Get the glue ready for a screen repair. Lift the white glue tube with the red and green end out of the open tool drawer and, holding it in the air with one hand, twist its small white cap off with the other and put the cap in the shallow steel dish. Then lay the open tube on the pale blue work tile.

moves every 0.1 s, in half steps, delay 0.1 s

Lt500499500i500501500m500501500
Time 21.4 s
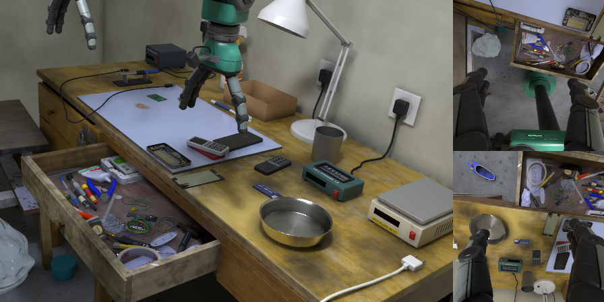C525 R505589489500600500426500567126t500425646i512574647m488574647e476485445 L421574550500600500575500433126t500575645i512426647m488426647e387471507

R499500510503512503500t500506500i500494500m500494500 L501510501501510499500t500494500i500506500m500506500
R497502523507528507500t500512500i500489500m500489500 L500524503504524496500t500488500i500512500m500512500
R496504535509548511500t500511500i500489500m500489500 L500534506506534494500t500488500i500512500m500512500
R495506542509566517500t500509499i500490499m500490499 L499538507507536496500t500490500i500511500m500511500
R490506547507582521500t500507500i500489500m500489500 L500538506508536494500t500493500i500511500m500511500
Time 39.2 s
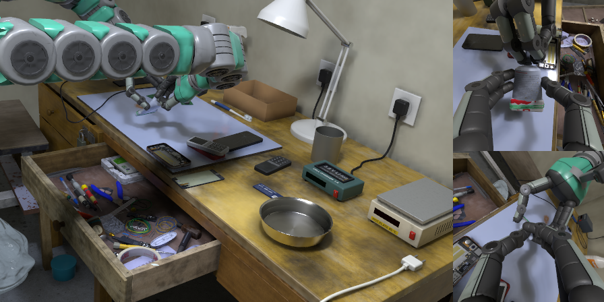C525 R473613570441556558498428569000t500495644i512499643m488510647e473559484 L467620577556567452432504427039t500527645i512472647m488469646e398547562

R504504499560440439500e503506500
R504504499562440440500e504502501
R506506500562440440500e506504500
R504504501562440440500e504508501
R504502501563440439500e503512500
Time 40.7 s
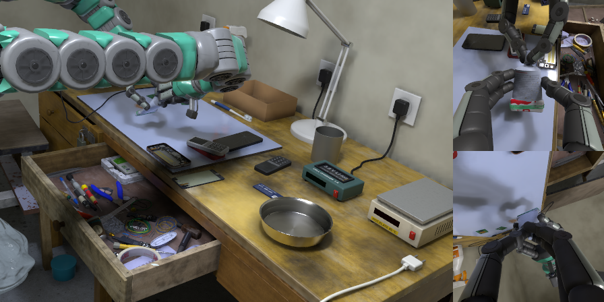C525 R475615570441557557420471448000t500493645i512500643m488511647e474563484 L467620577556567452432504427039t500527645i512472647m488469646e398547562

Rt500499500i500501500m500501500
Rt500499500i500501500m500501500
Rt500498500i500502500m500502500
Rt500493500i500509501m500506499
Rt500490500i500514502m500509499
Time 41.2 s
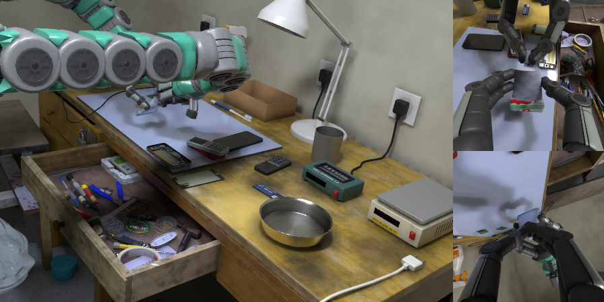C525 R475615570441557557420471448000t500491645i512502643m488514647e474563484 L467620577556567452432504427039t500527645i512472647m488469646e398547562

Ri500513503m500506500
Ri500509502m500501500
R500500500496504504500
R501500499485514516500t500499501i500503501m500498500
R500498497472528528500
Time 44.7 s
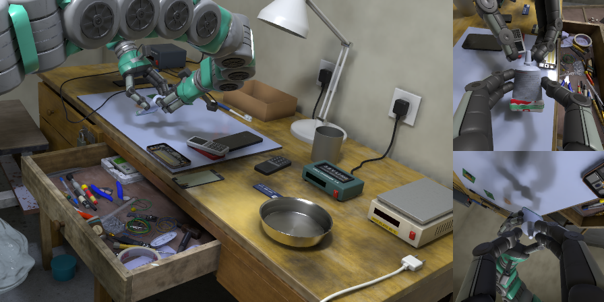C525 R476614571441557558462544419020t500481646i512518647m488518647e489543484 L467620577556567452432504427039t500527645i512472647m488469646e398547562

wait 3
R497502500t500505500i500496500m500496500
R496504501t500506500i500495500m500495500
Rt500506500i500495500m500495500
Rt500506500i500495500m500495500
Rt500506500i500495500m500495500
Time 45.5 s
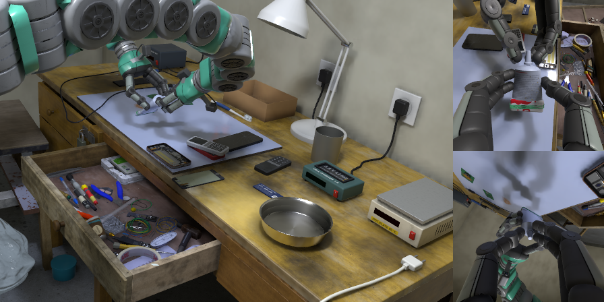C525 R475614571441557558463544418009t500487646i512513647m488514647e489543484 L467620577556567452432504427039t500527645i512472647m488469646e398547562

Rt500506500i500495500m500494500
Rt500505500i500494500m500500499
Rt500501499i500494500m500500499
Rt500508496i500495498m500492497
Rt500513493i500492495m500486495
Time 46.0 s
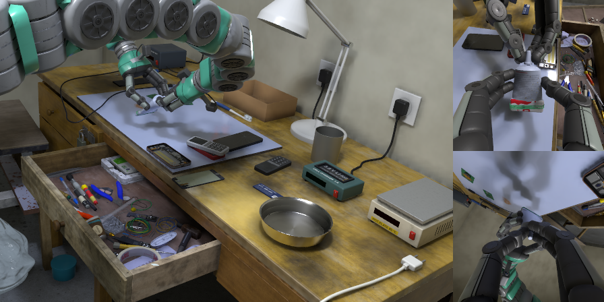C525 R475614571441557558463544418000t500492646i512505647m488513647e489543484 L467620577556567452432504427039t500527645i512472647m488469646e398547562

Rt500511495i500495497m500488496
Rt500508497i500498499m500490497
hold
Ri500499499
Rt500508496m500490496
hold
R500500500503498497500
R499498501513488487500
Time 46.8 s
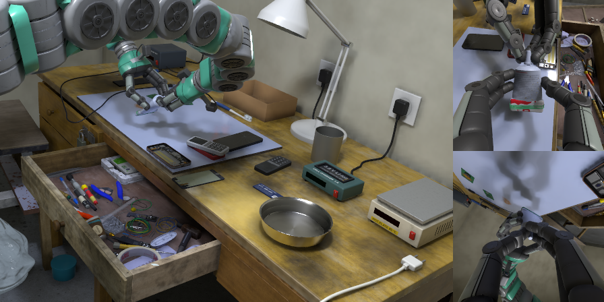C525 R475614571441557558463544418000t500494645i512503645m488511647e489543484 L467620577556567452431504427039t500527645i512472647m488469646e398547562

R500498503525476474500
R500496503538464462500
R499496501549454453500
R497496503556446446500
R497496503562440440500i500497499m500489496
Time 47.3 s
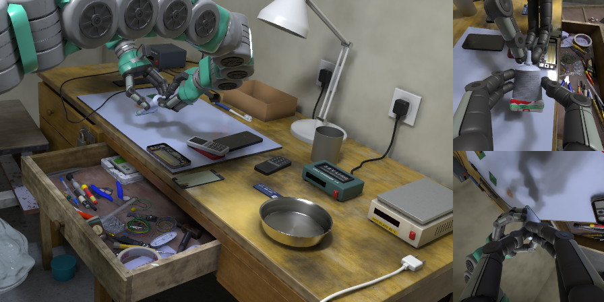C525 R475613572441557558504574432000t500494645i512503645m488511647e488543484 L467620577556567452431504427039t500527645i512472647m488469646e398547562

R496494501566438436500t500510495i500496498m500487495
R494494500566438436500t500512494i500495497m500486494
R496496499566438436500t500514493i500494497m500484494
R496496499566436436500t500515492i500493497m500483493
R494498497566438436500t500517491i500492496m500481492
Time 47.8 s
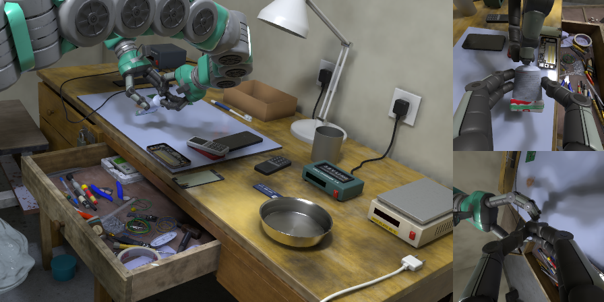C525 R474612572441556558570571502000t500494645i512502644m488511647e487542484 L467620577556567452432504427039t500527645i512472647m488469646e398547562

R494498497566438436500
R494500494566436436500i500492496
R497500494565436435500m500481491
R497502494566438436500e489504497
R496502496566438436500
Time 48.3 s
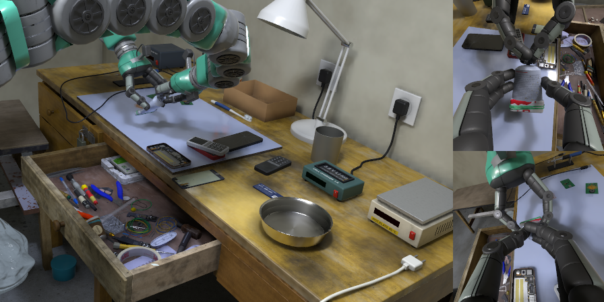C525 R473612571441556558572503570000t500495645i512501644m488511647e485541483 L467620577556567452432504427039t500527645i512472647m488469646e398547562

R499504496566436436500
R500504494566436436500
R501506496566438436500
R503506497566438436500
R503504497565436435500
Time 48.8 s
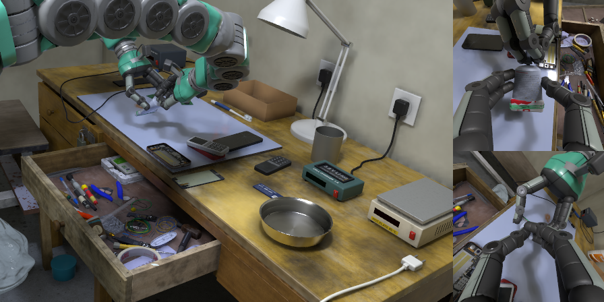C525 R473613570441556558507431573000t500495645i512501644m488511647e483544483 L467620577556567452432504427039t500527645i512472647m488469646e398547562

R504504499565438435500
R503506500566438436500e480528503
R504506499565438437500e479538504
R506504503565436435500
R503502503565438437500
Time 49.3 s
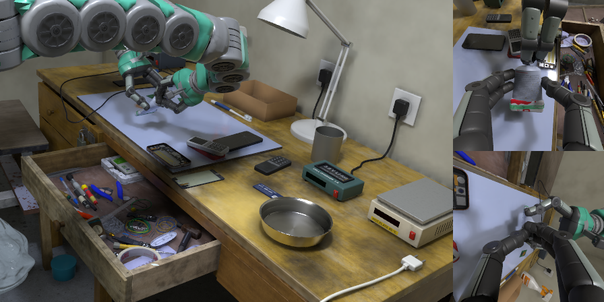C525 R474614569441556558436424508000t500495645i512501644m488511647e478551484 L467620577556567452432504427039t500527645i512472647m488469646e398547562

R504504504555448447500
R504502501541462462500
R503500500522478477500
R503498497
hold
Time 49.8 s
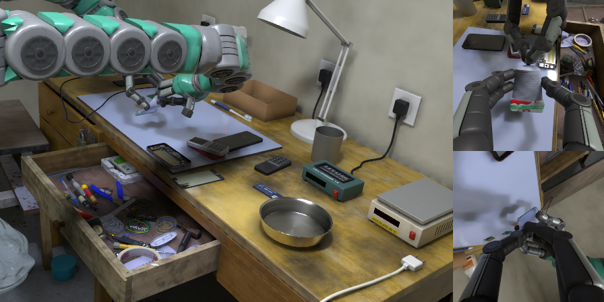C525 R475615570441557557419457459000t500495645i512501644m488511647e476558484 L467620577556567452432504427039t500527645i512472647m488469646e398547562

hold
hold
R510490490
R521480481
R531472472
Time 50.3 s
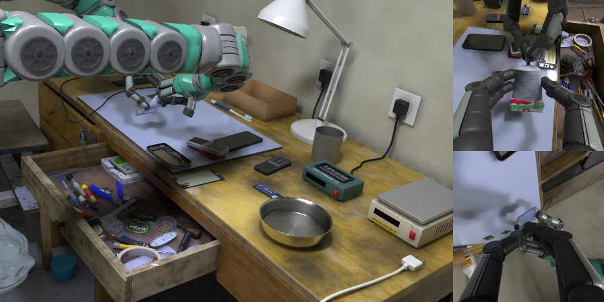C525 R476613568441557557419457459000t500495645i512501644m488511647e477557483 L467620577556567452432504427039t500527645i512472647m488469646e398547562

R539468460499500499500
R553474440493504493500e524454464
R563484425486506489500e527430459
R569494413480506486500e521442459
R574500405476508482500e511460460
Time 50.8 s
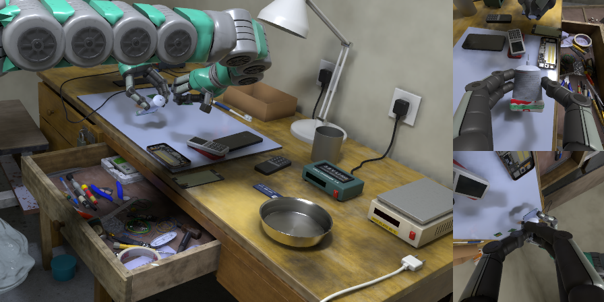C525 R489607554446563555416460464000t500495645i512501644m488511647e482545473 L467620577556567451432504427039t500527645i512472647m488469646e398547562

R572506405473508482500t500515492m500480490e511452463 L500502500506500506500
R572504408473510482500e517442463 L501506499511498511500
R570504409474508483500e525436460 L503508497514498514500
R570504409476508482500e534428455 L503508500514500514500
R572504405474508480500e538428450 L501512496514500514500
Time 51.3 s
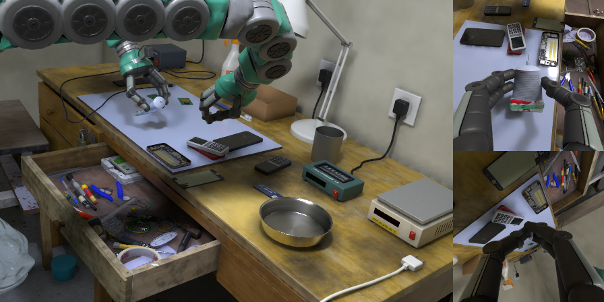C525 R509608529461582543408467480000t500495645i512501644m488511647e488530462 L467621577551575457432505427039t500527645i512472647m488469646e401542559

R573502403473508479500e524448459 L501512496514498514500
R577504402473510479500e521460465 L503510497516498515500
R574506405473510482500e521466467 L503506500516500515500
R570504406473510482500e517476474 L503508500514500514500
R573504406474510480500e507488482 L501512499514498514500
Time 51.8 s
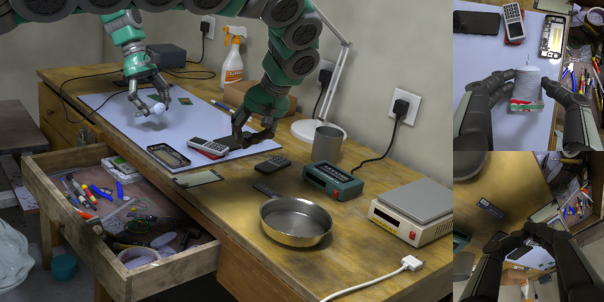C525 R528610503479595525402480494000t500495645i512501644m488511647e495519451 L467624577541586468431505427039t500527645i512472647m488469646e406535553

R579508401473510479500e506498486 L501512496516498515500
R576514403473510479500e517494483 L504510496517500517500t500473490i500524491
R567522415476508482500e521498484 L503510497517500517500
R549538436482506487500 L503510497517498517500
R529556459487504493500 L504510499516498515500
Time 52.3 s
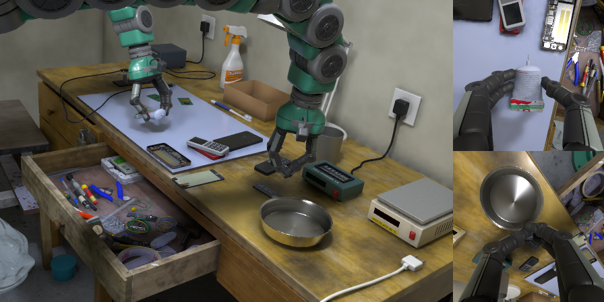C525 R548613478497600505400497504000t500495645i512501644m488511647e499520447 L468627577528594481431506428039t500527645i512473646m488469646e413530547

R514558480493502496500e518524498 L503510497516498515500
R506550491e518516496 L501512496516500515500
R503530497500500497500 L501508499511500511500
hold
R499502501
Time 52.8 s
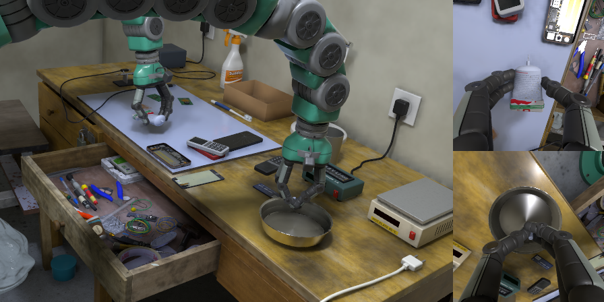C525 R551625474500600500400500506000t500495645i512501644m488511647e502524447 L468630576517598493431506428039t500527645i512473646m488469646e419529542

hold
hold
hold
R504522499
R508544497
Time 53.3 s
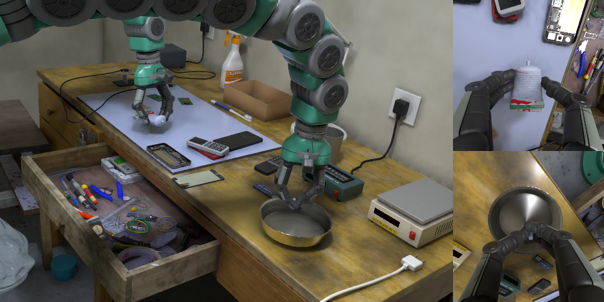C525 R551626474500600501400500506000t500495645i512501644m488511647e502525447 L468630576517598493431506428039t500527645i512473646m488469646e419529542

R510548496
R507538496
R504526499
R503518500
R501510499
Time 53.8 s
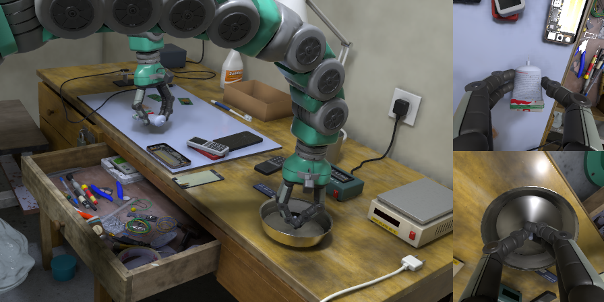C525 R552636473500600500400500506000t500495645i512501644m488511647e505532449 L468630576517598493431506428039t500527645i512473646m488469646e419529542

hold
hold
hold
Rt500508496i500496498m500489495 L500508500
Rt500499500i500499500m500499500 L499516499
Ri500501500m500501500 L499520499499500501500
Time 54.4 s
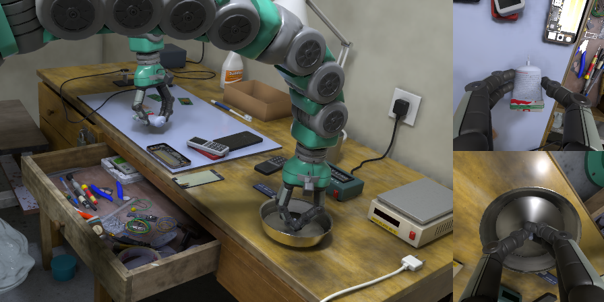C525 R553636473500600501400500506000t500494645i512501644m488512647e505532448 L468632576517598493431506428039t500527645i512473646m488469646e419530542

Rt500499500i500502500m500501500 L501516499
Rt500499500i500503500m500502500 L501514499
Rt500498500i500503500m500502500 L500512500
Rt500489500i500510501m500508499 L500510500
Rt500484500i500517502m500512499 L500508500
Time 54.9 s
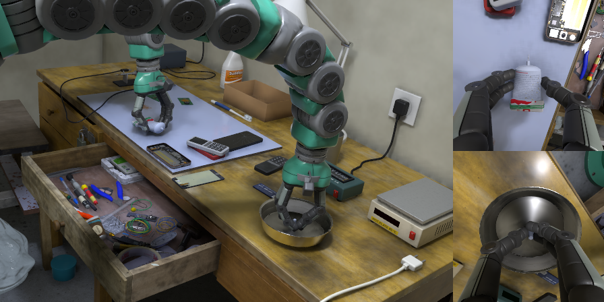C525 R553636473500600501400500506005t500489646i512506644m488516648e505532448 L468635576516598492431506428039t500527645i512473646m488469646e420533543

Rt500482500i500521502m500515499 L500508497
Rm500510500 L499508499
Ri500510501m500504500 L500506500
L500504500
hold
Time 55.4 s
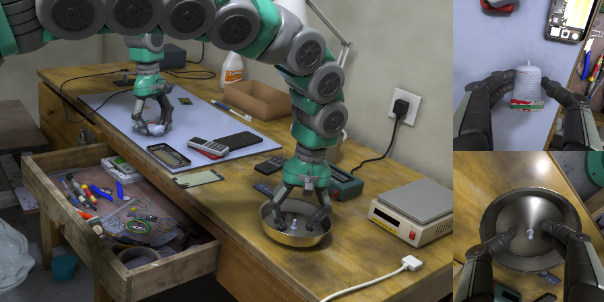C525 R553636473500600501400500506039t500471646i512527647m488529647e505532448 L468637576516598492431506428039t500527645i512473646m488469646e420534543

hold
L500500500
hold
R500498500 Lt500479493i500518494m500516496
R500482500 Lt500493498i500506498m500506499
R500462500 L500500500t500501500i500499500m500499500
R500442500e490464493 Lt500501500i500499500m500499500
R500428500e487458493 Lt500501500i500499500m500498500
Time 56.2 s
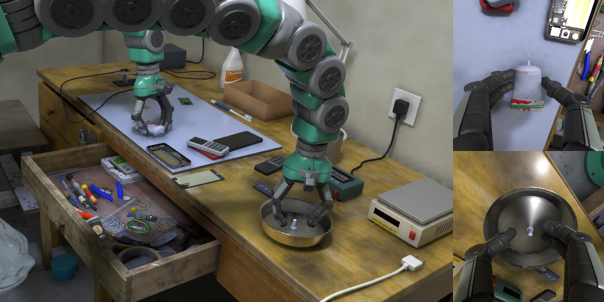C525 R553631473500600501400500506040t500471646i512528647m488529647e504527447 L468637576516598492431506428043t500529646i512471646m488468646e420535543

R499418501 Lt500502500i500498500m500498500
R500412500 Lt500507500i500494500m500495500
R500408500 Lt500512500i500489500m500489500
R500414500 L500498500t500515500i500486500m500486500
R501446499 L497486500m500490500
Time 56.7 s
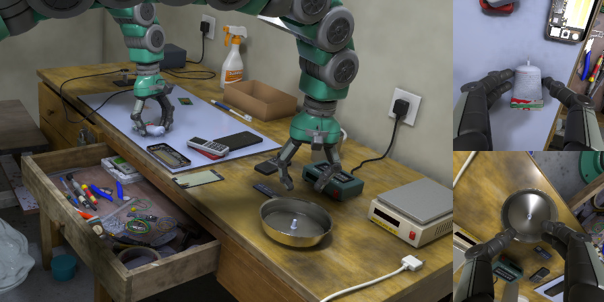C525 R552608473501600501400501505040t500471646i512528647m488529647e501513444 L468637576516598492431506428060t500538646i512463647m488460647e420534543

L494470503m500497500
L492452506
R501500501 L490436507
L487420507
L486410509
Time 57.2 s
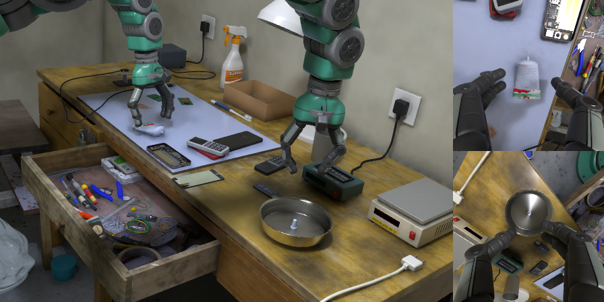C525 R552604473500600501400500506040t500471646i512528647m488529647e501511444 L466626577516598492431506428075t500547646i512455646m488454647e416524542

L484402507
L484404507
L489440506
hold
hold
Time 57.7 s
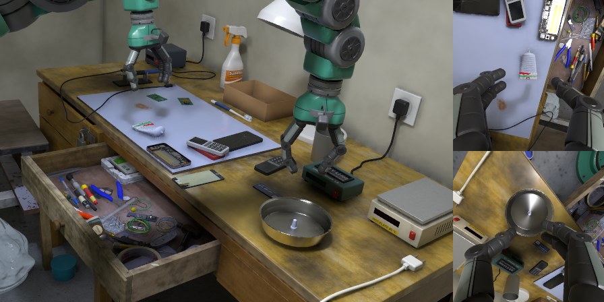C525 R553604473500600500400500506040t500471646i512528647m488529647e501511444 L462605579517598493431506428075t500547646i512455646m488454647e411512541

L500502500
hold
hold
hold
hold
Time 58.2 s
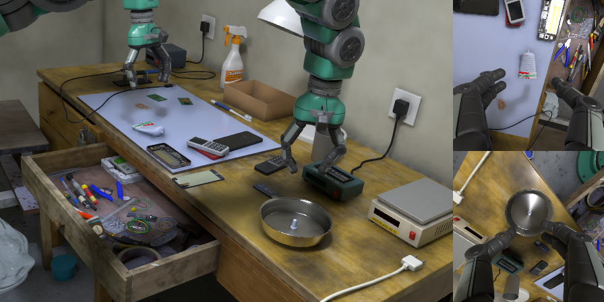C525 R553604473500600501400500506040t500471646i512528647m488529647e501511444 L462605579516598492431506428075t500547646i512455646m488454647e412512541

hold
hold
hold
hold
hold
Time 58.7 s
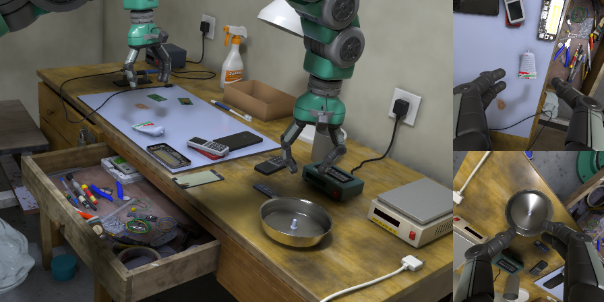C525 R553604473500600501400500506040t500471646i512528647m488529647e501511444 L462606579516598492431506428075t500547646i512455646m488454647e412512541

done
